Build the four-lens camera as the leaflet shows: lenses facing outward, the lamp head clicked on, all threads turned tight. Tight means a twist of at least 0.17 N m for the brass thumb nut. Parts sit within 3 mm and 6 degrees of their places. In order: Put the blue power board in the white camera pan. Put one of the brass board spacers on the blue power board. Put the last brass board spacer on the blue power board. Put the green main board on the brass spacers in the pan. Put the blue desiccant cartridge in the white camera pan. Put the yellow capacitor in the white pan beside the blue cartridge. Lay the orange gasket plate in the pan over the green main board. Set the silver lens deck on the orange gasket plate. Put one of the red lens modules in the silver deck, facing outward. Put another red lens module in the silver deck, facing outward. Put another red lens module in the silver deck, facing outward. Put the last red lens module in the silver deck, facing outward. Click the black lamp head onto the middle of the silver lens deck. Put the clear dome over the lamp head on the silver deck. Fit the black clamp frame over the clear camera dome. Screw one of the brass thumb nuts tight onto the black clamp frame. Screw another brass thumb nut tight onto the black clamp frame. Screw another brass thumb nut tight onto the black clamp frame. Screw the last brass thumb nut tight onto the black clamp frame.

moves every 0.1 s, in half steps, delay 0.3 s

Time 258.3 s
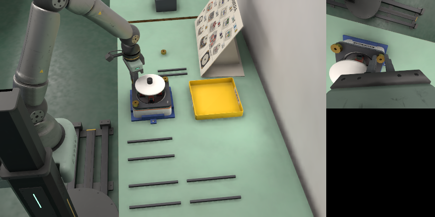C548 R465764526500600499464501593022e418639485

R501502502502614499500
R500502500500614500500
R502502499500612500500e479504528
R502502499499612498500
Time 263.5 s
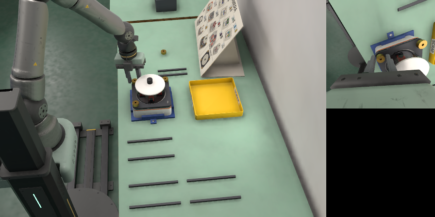C548 R465764526510599491599490497030e405641499

R500500500489388508500
R500500500488388511500
R500500500488388511500
R500502500494386512500e518498481
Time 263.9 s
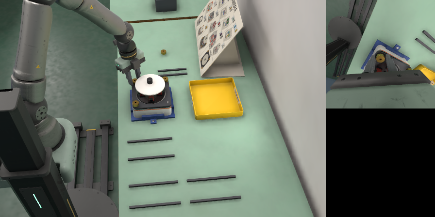C548 R465764526510599492567499574030e410640494

R500502500498392514500
R500502500505422516500
R500502500510456517470
R503504500510480510500
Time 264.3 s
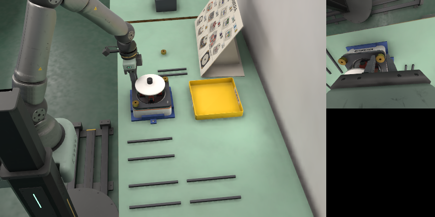C548 R465764526508599493488508599030e414639489

hold
R501504502500500500500
R501504502500508500500
R501504502500548500500
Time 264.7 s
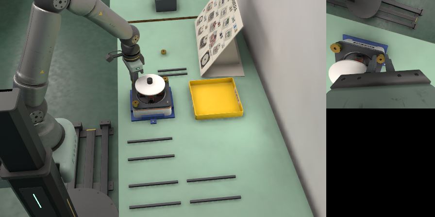C548 R465764526500600500458500591022e419639484

R503504500500590500500
R503504500500610500500
R503504500500614500500
R503504500500614500500
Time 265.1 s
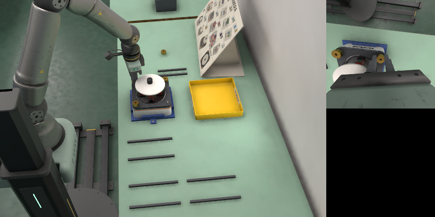C548 R465764526500600500480500598022e419639485

R503504500500614500500
R502504499500614500500
R502502499500614500500
R502502499500614500500
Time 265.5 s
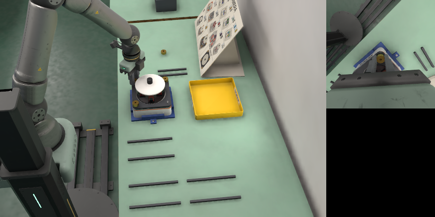C548 R465764526500600500560500580022e416640489

R502502499499614498500
R500502497499614498500
R500502497500612500500e476508531
R500502497500612500500
